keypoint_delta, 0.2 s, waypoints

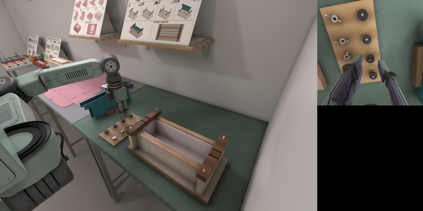R -202 418 591, 0 100 0, -67 0 74, 33. Base. Camera 478, -3 54 84, 100 5 0

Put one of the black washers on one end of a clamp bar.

R499508499500500501500500501 B500500500
